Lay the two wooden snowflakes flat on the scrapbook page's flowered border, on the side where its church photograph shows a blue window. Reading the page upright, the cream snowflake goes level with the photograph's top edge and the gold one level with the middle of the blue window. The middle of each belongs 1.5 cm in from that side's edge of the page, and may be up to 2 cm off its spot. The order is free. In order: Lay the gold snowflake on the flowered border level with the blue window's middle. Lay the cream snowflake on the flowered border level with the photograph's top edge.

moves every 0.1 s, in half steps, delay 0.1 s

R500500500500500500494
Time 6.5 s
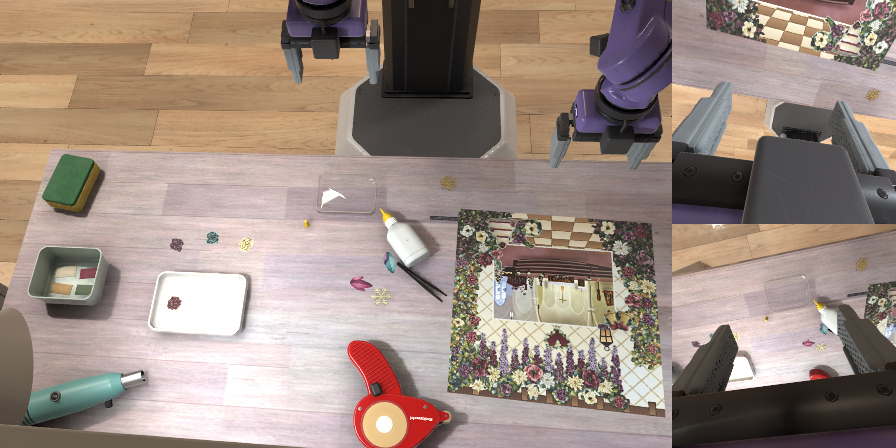C564 R483683396500600500600500492094e428634459 L571706371500600500400500508094e586623449

R506504499502510499500
R515510498502526496494
R528520496504540495500
R540528493503546494495
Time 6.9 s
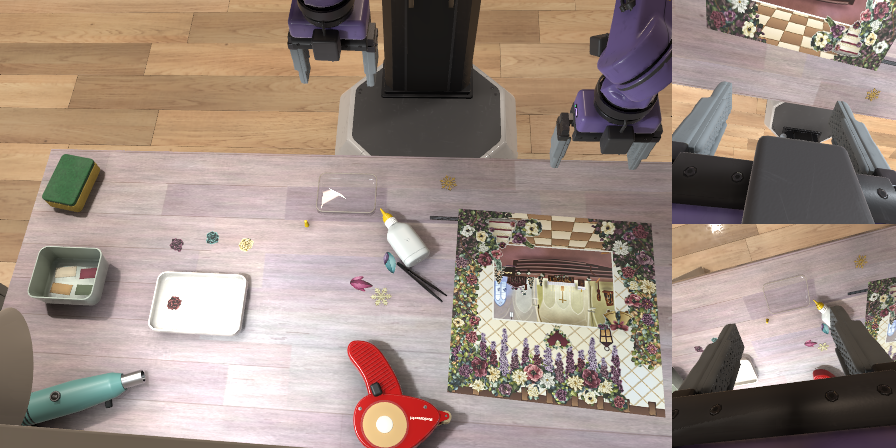C564 R484684396501600501599499484082e428634459 L571706371500600500400500508094e586623449

R550536490503548494500
R559542490503550494494
R562546488503550494500
R564548487503550494494
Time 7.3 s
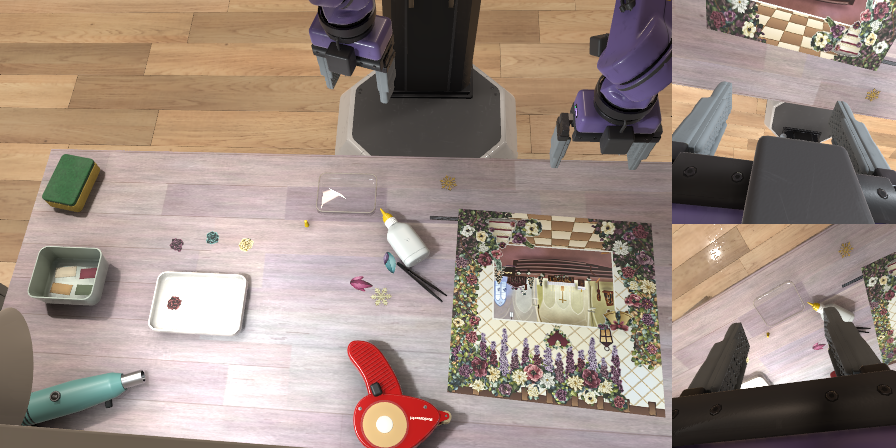C564 R492690394505600502591497458071e431636455 L571706371500600500400500508094e586623449

R562550488505550493500
R562552488504550491494
R560554489502550492500
R559556490502550492494
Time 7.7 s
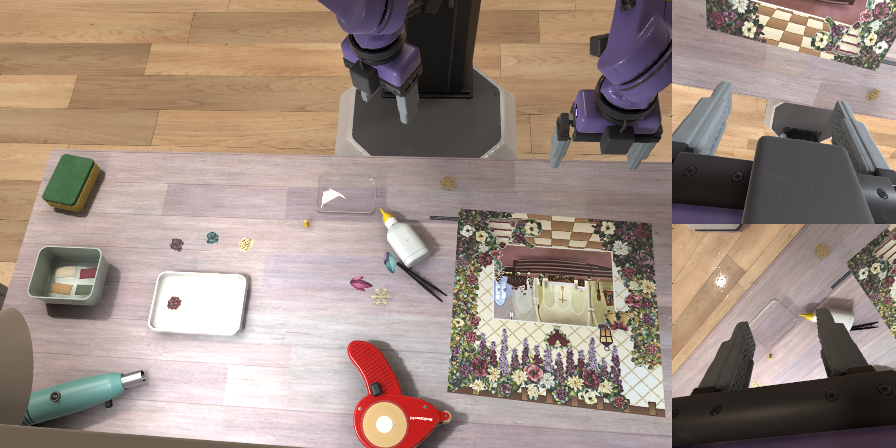C564 R502698392509600503575495434059e436638449 L571706371500600500400500508094e586623449

R558556488503550494500
R556558489503550494495
R553560488503550494500
R551564489502550492494e526520476
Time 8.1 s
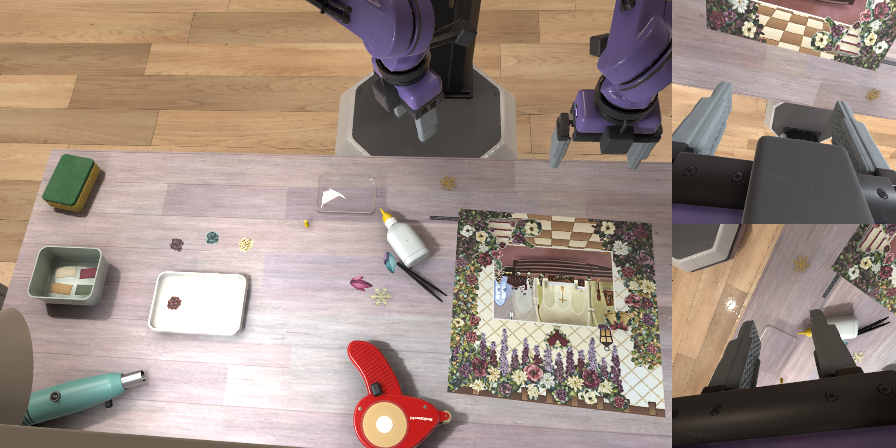C564 R511707390513599502554494416048e440642443 L571706371500600500400500508094e586623449

R547566489502550492500
R543568491504550491494
R541568491505550493500
R539568492505550493500
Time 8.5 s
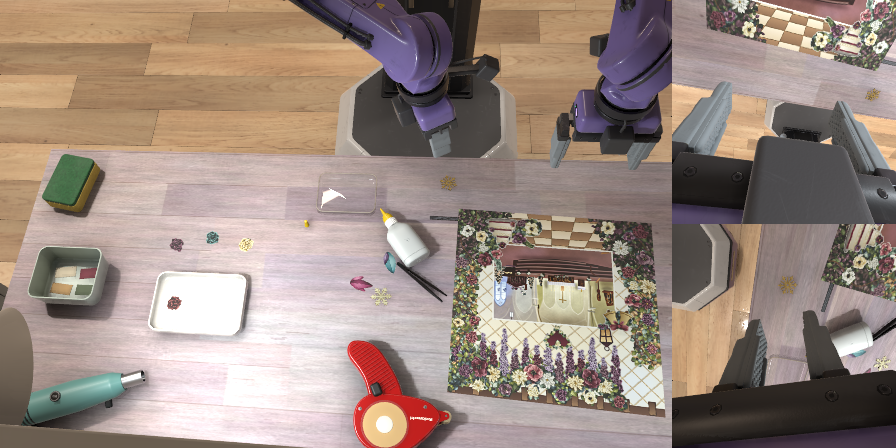C564 R519718388517599499528495404036e444646439 L571706371500600500400500508094e586623449

R534566492503550494500
R528562493503550494500
R522554494503550494500
R516544496503550494500
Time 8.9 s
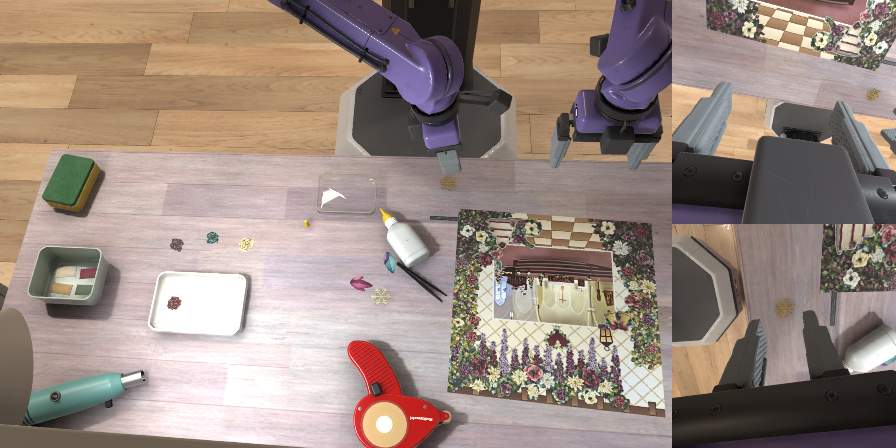C564 R525728387520598497499497400036e448650436 L571706371500600500400500508094e586623449

R512534498503550494500
R508524498503550494500
R505516497501540495500
hold
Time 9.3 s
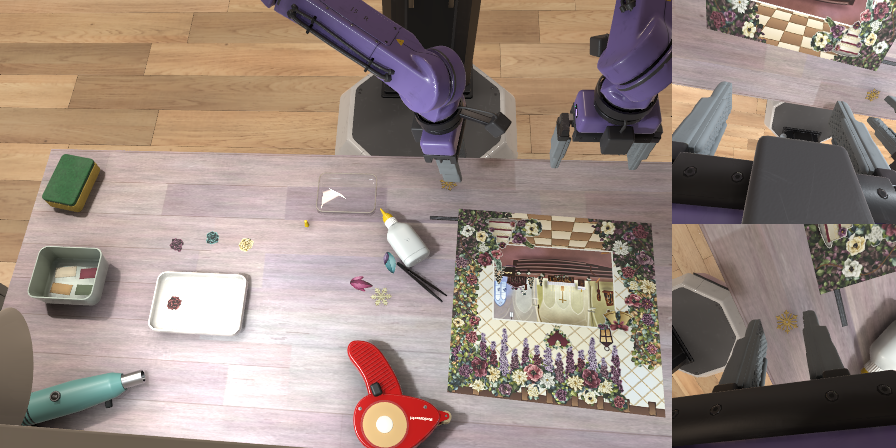C564 R527734386522597493472500404036e449652434 L571706371500600500400500508094e586624449

hold
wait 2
R500502500
R500520500500502500500
R498542501e507512492
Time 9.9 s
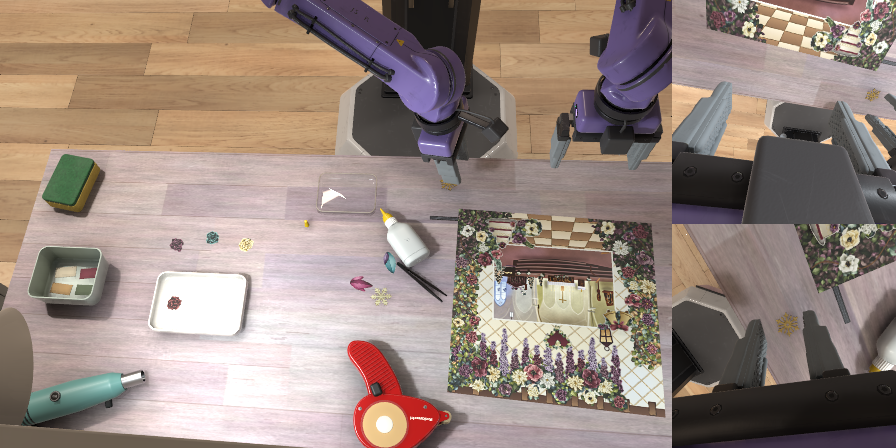C564 R527735386522597491465500406036e449652434 L571706371500600500400500508094e586624449

R498558501e509520488
R498560501e509522488
R500550500
R499536498
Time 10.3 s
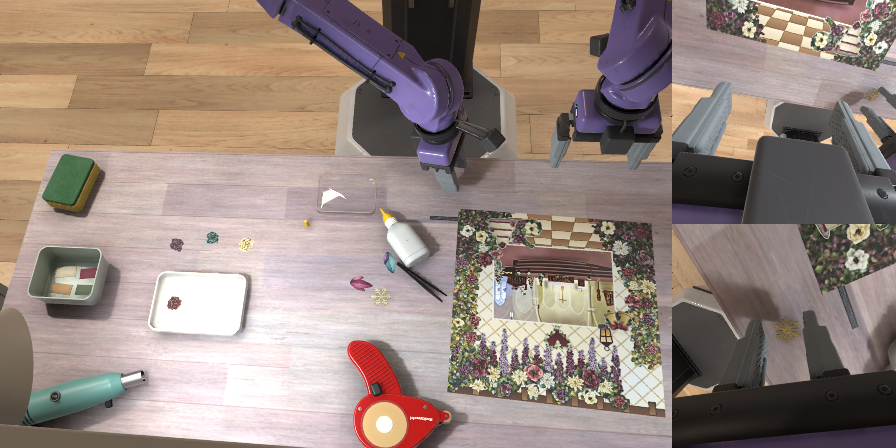C564 R527742386522597491464500407036e450655433 L571706371500600500400500508094e586623449

R500522500
hold
hold
R500502500500502500497
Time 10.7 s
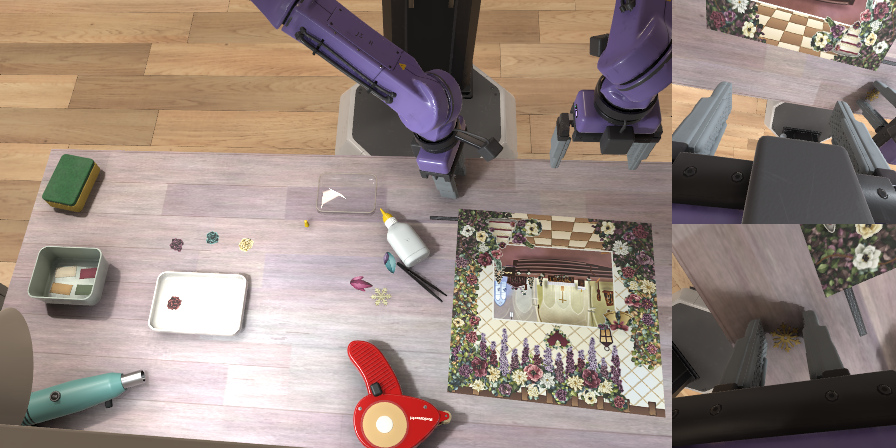C564 R527747386522597491464500407036e451657432 L571706371500600500400500508094e586623449

hold
hold
hold
hold
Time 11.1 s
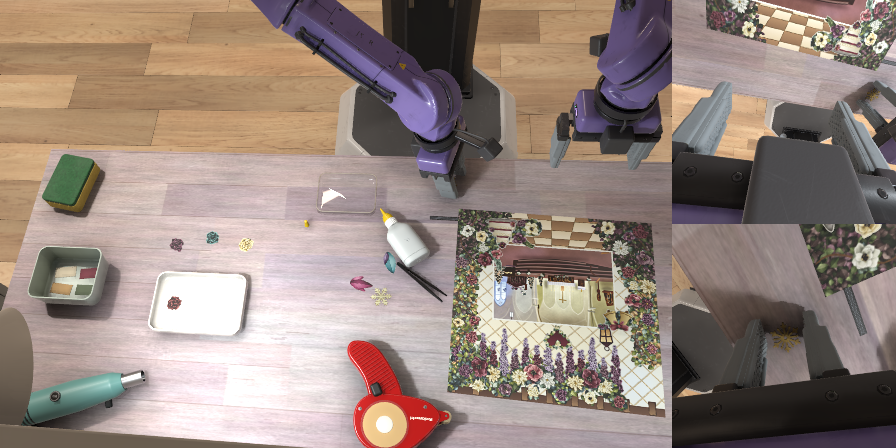C564 R527747386522597491463500407036e451657432 L571706371500600500400500508094e586623449

hold
R500502500500500500497
hold
R500502500500500500497
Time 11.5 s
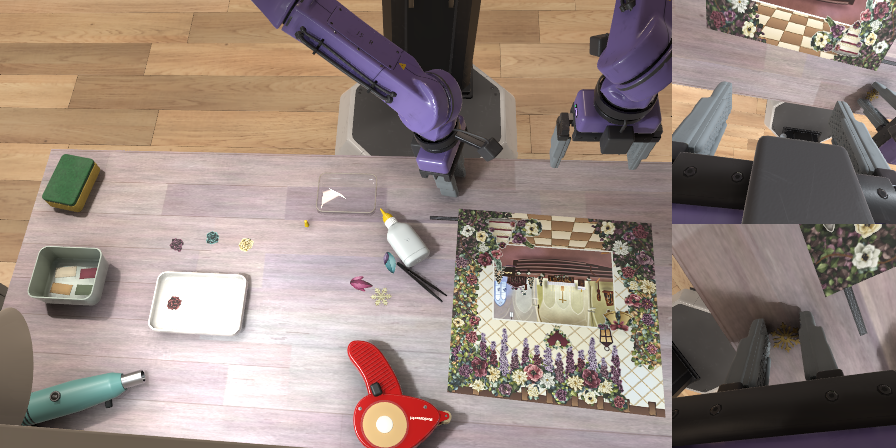C564 R527747386522597491463500407030e451657432 L571706371500600500400500508094e586623449

hold
R500502500500500500497
hold
R500502500500500500497
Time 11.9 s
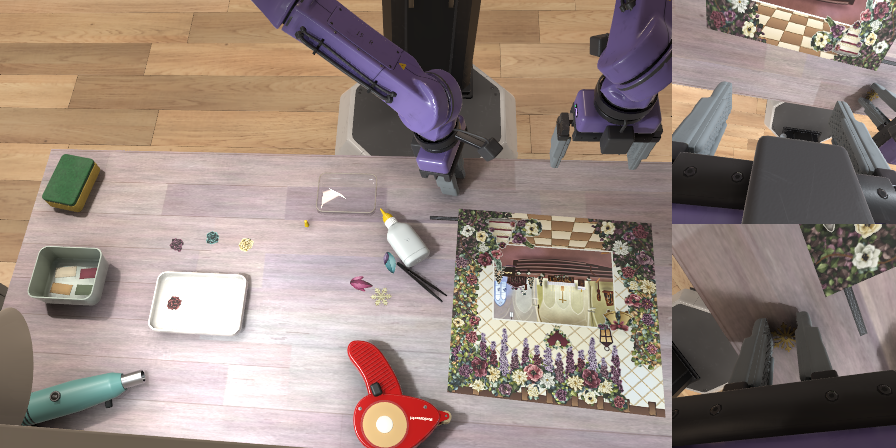C564 R527747386522597491463500407025e451657432 L571706371500600500400500508094e586623449

hold
R500500500
R500488500500500500496
R500474500500500500509
R500452500
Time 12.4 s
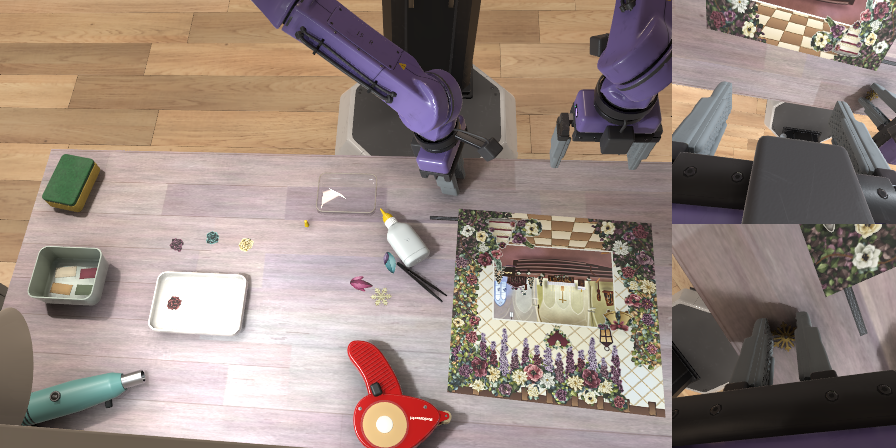C564 R527747386522597491463500407024e451657432 L571706371500600500400500508094e586623449

R500442500
R500452500
hold
R500490500
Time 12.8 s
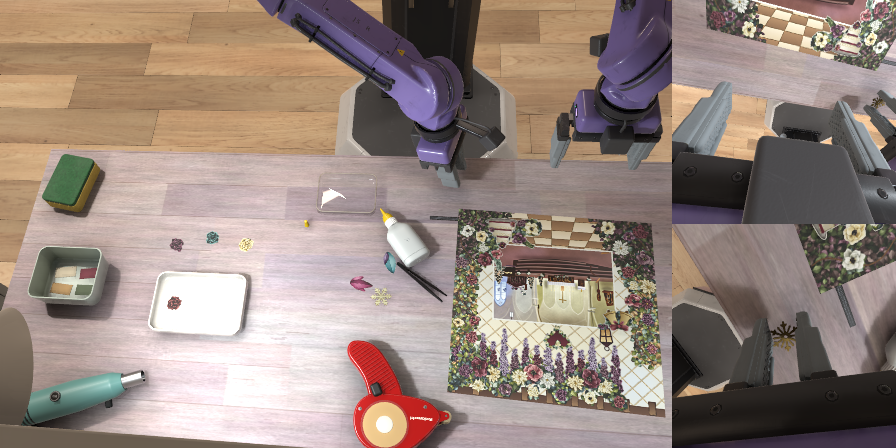C564 R527740386522597491463500407024e450653434 L571706371500600500400500508094e586623449

hold
hold
hold
hold
R501486478498508497500
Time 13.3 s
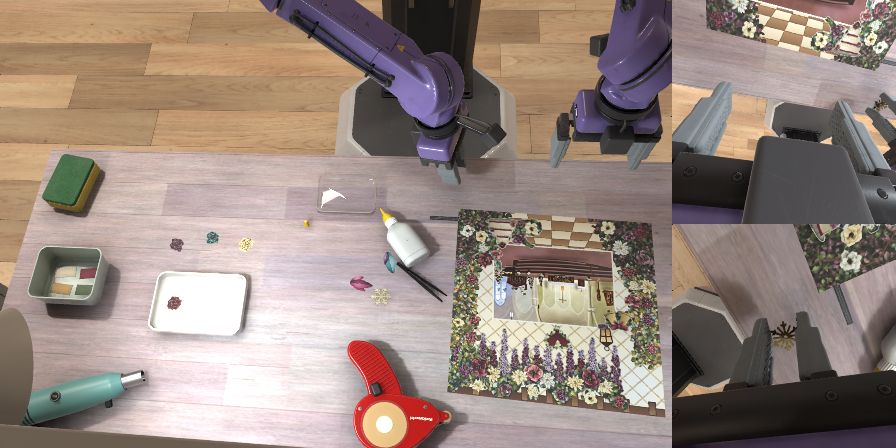C564 R527738386522597491463500407024e450653434 L571706371500600500400500508094e586623449

R504474454496516493500
R505470416494524490500
R506478390494526490500
R506488370491526489500
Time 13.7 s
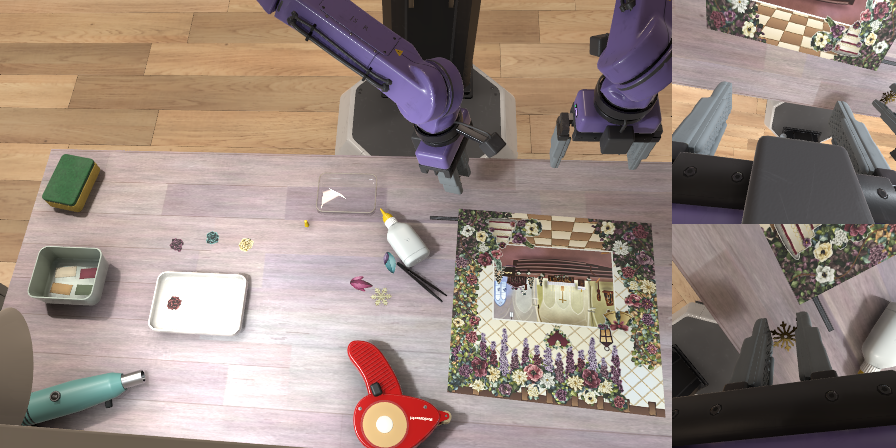C564 R527734378525596487455500410024e450654433 L571706371500600500400500508094e586623449

R507494360491526489500
R508496357490526490500
R507500360490526490500
R507516371490528490500
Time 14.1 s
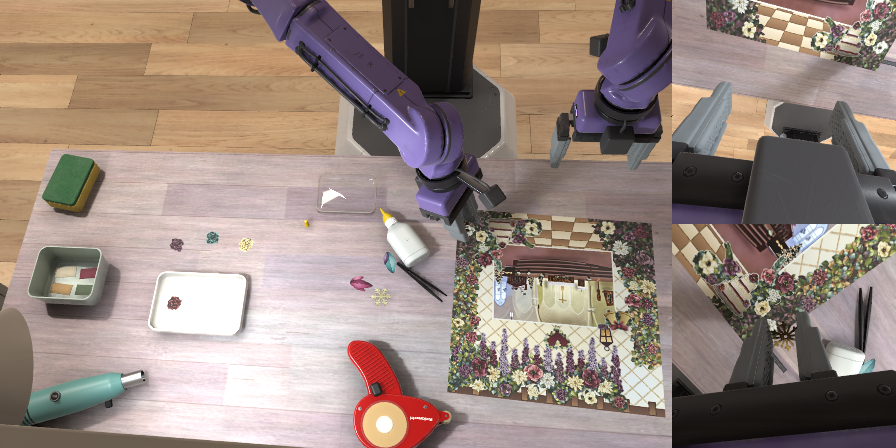C564 R528733359528594481445500417024e458662429 L571706371500600500400500508094e586623449

R505536389491528489500
R504554422491528489500
R501560453490526490500
R501554478492518493500
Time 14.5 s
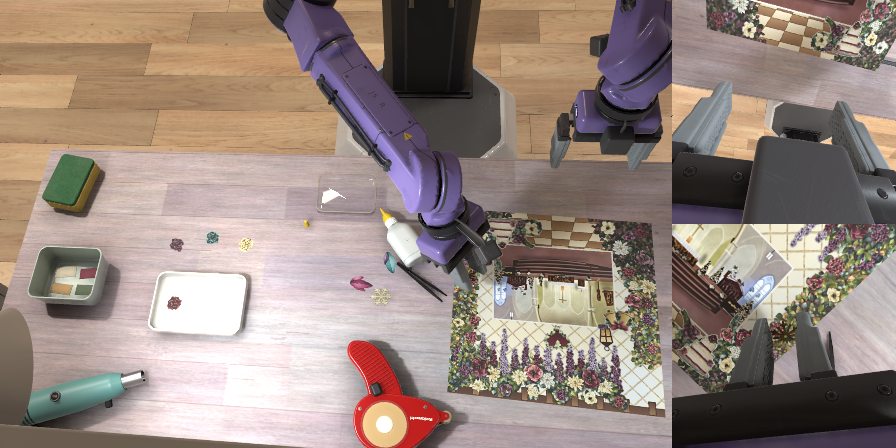C564 R529739339530591473431501427024e471675426 L571706371500600500400500508094e586623449

R499540491
R501524497
hold
hold
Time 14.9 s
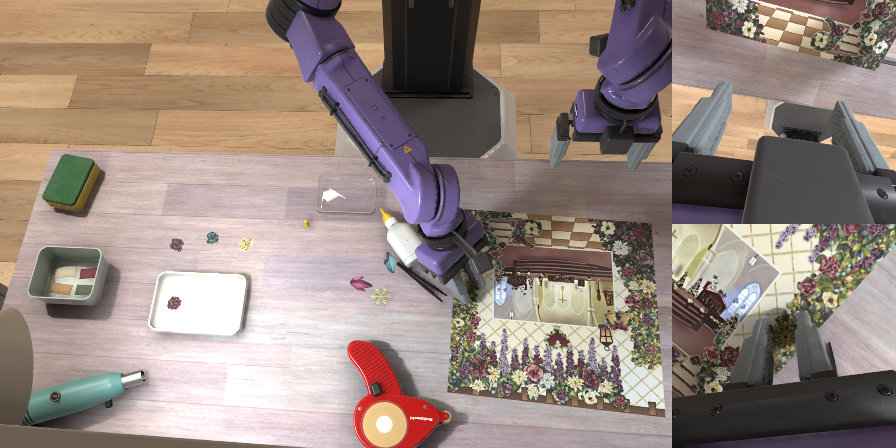C564 R529745337530590468427500432024e471680426 L571706371500600500400500508094e586623449

hold
hold
R500500500500500500515
R500500500500500500509
hold
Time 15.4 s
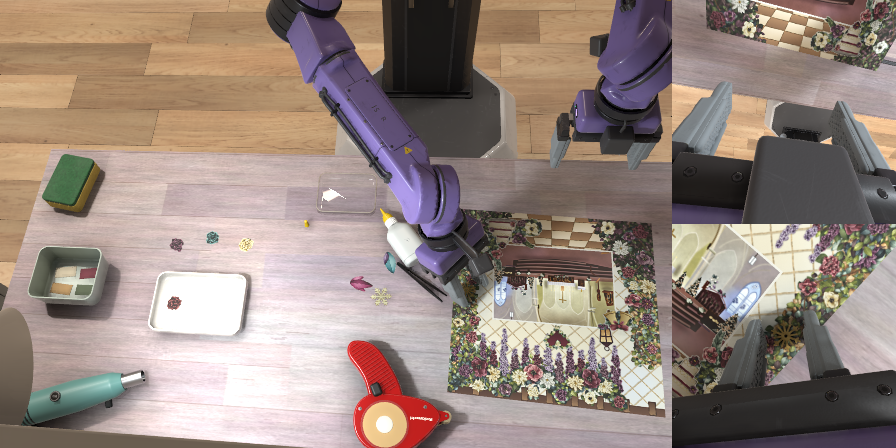C564 R529745337530590468427500432039e471680426 L571706371500600500400500508094e586623449

hold
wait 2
R497474499
R488450500500502500505e491462501
R460432498504506502500
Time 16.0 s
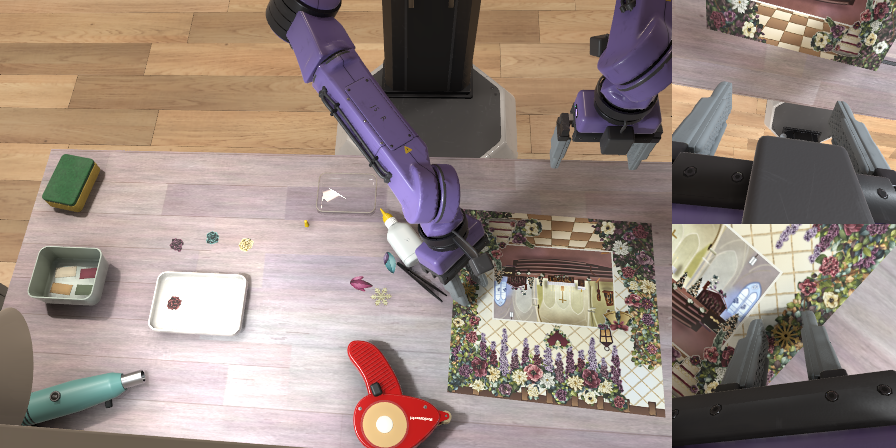C564 R529744337530590468427500432033e471680426 L571706371500600500400500508094e586623449

R425434497507512505500
R390456494508516507500
R371480493510518506500
R371500493511518507500
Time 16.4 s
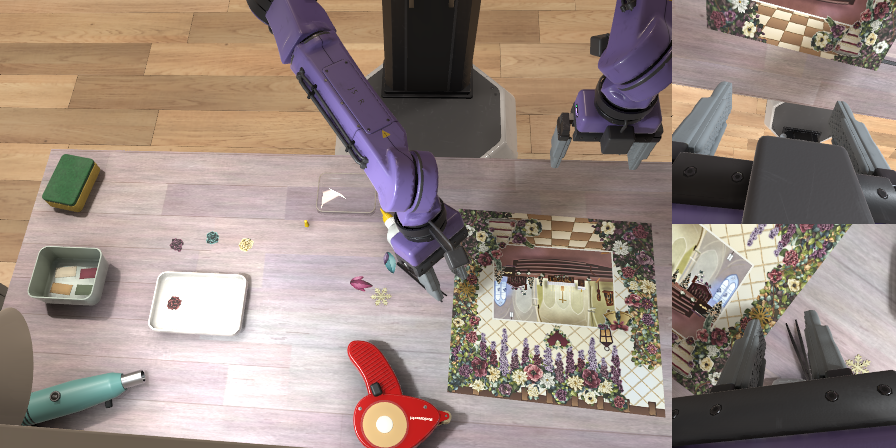C564 R517734336526592469423500437038e465671426 L571706371500600500400500508094e586623449

R383506493511518507500
R408508497509518508500
R435506498509518508500
R463504500
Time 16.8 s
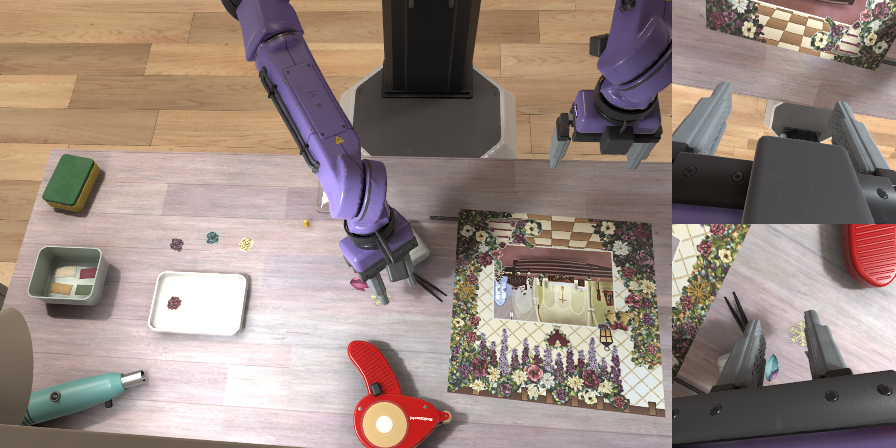C564 R499735335519594472417500445038e456670427 L571706371500600500400500508094e586623449

R481502499505508504500
hold
hold
hold
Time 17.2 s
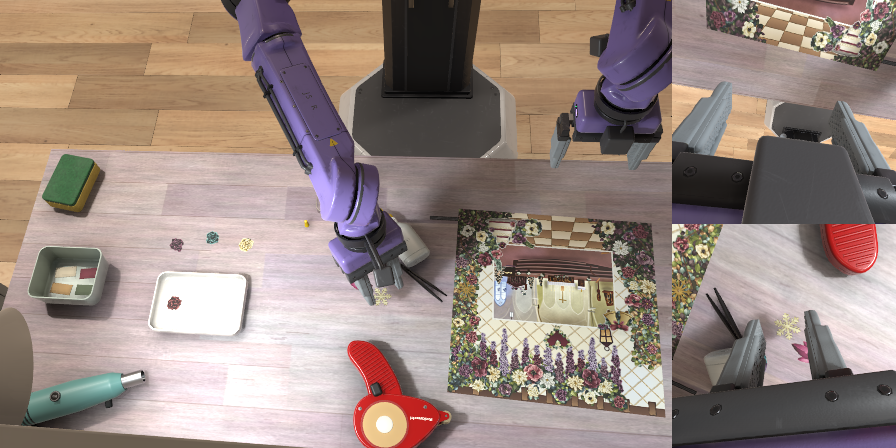C564 R495736335516595473414500449038e456670427 L571706371500600500400500508094e586623449

R499520503
R498540504
R498556504500502500500
R497556502
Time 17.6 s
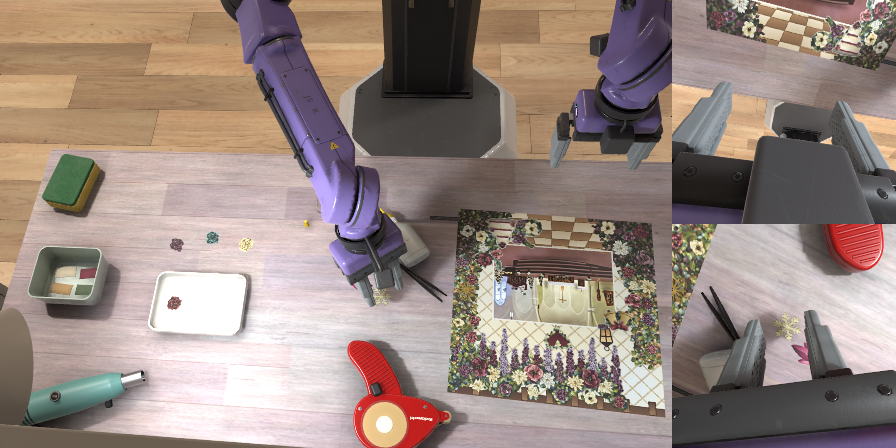C564 R495739336516595474414500449038e456671427 L571706371500600500400500508094e586623449

R498544501
R498534501
hold
hold
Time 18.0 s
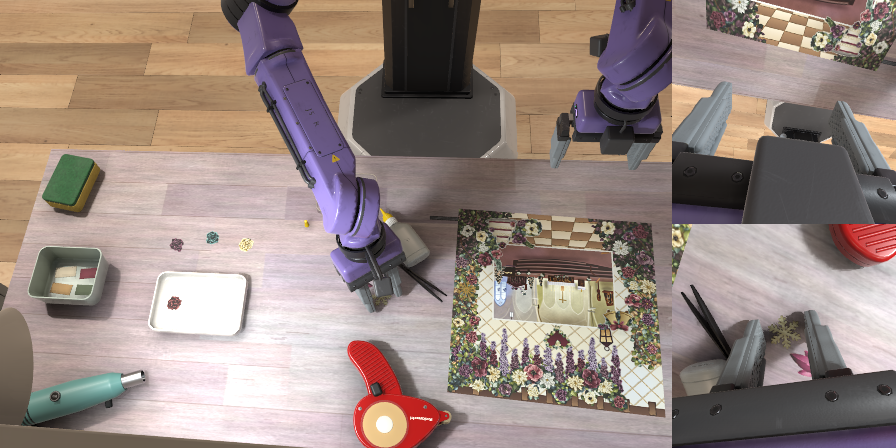C564 R495746336515595473414500450038e456675426 L571706371500600500400500508094e586623449

hold
R500502500500500500497
R500502500500500500496
hold
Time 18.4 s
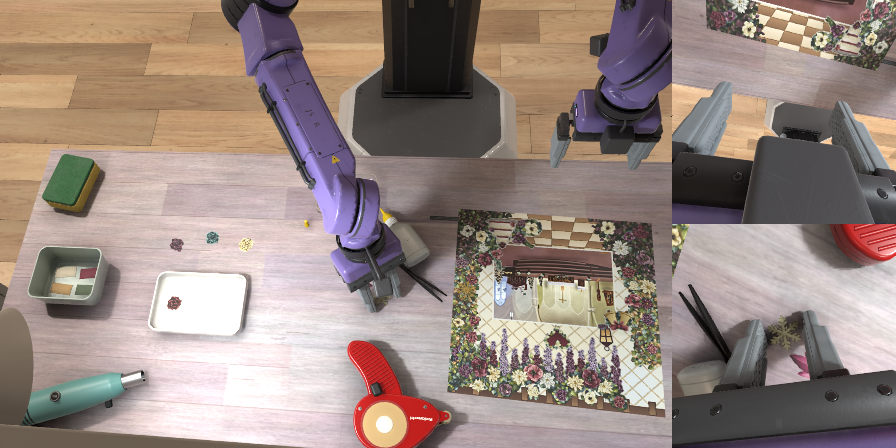C564 R495747336516595473414500450035e456675426 L571706371500600500400500508094e586623449

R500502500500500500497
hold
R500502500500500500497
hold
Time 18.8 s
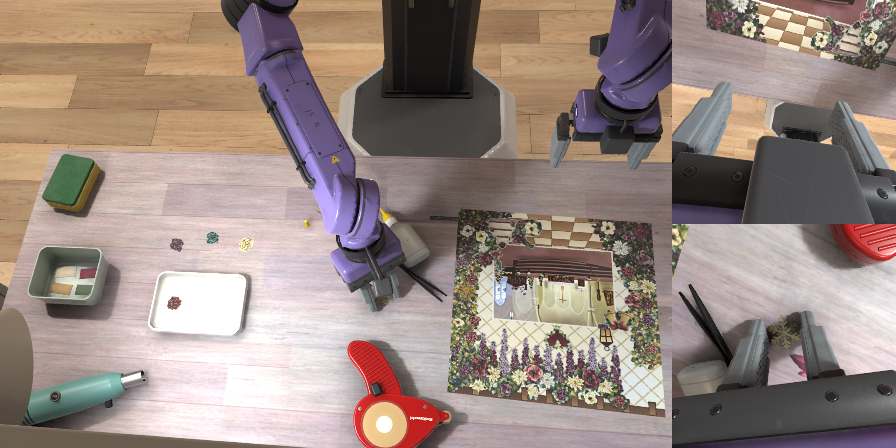C564 R495747336516595473414500450029e456675426 L571706371500600500400500508094e586623449

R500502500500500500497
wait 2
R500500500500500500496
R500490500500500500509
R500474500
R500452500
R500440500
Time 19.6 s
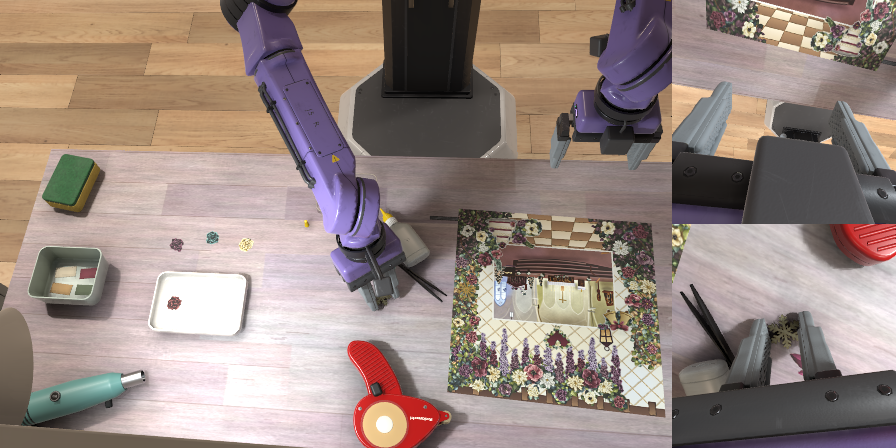C564 R495746336516595473414500450029e455674426 L571706371500600500400500508094e586623449

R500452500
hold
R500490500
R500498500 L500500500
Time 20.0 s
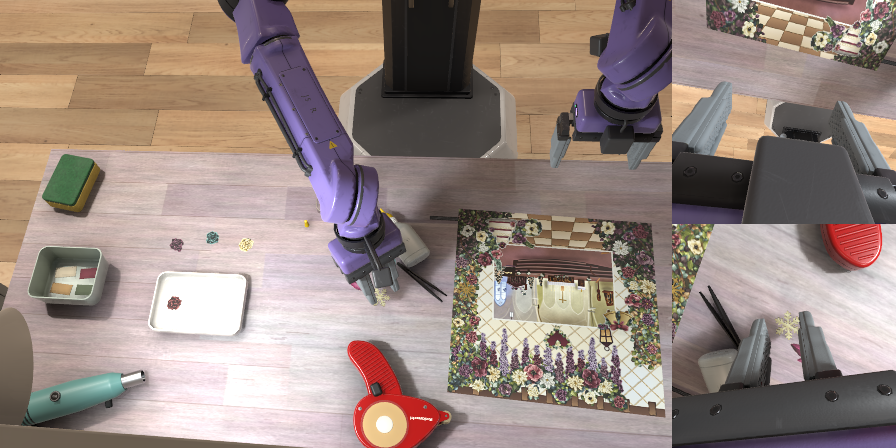C564 R495738336516595473414500450029e455670427 L571706371500600500400500508094e586623449

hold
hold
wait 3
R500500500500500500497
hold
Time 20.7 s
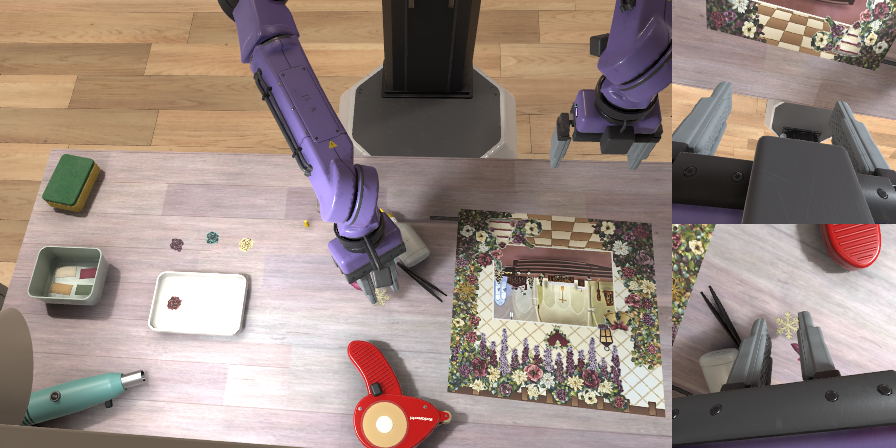C564 R495738336516595473414500450027e455670427 L571706371500600500400500508094e586623449

R500500500500500500497
R500506500500502500514
R499522498500508500500
R497538499500514500500
